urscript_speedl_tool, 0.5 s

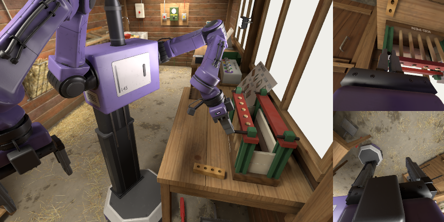R -262 310 223, 0 100 0, -64 0 -76, 94. L 220 394 503, 49 86 -10, 20 -1 98, 10. Base. Camera 638, -1 53 85, 100 2 0

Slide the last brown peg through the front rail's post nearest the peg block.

speedl(in_tool([0.000, 0.000, 0.000, 0.00, 0.00, 0.00]), a=5) # right
rq_move(0) # right
speedl(in_tool([-0.050, -0.001, 0.029, 0.00, 0.00, 0.00]), a=5) # left
rq_move(255) # left
set_base([0.000, 0.000, 0.000])
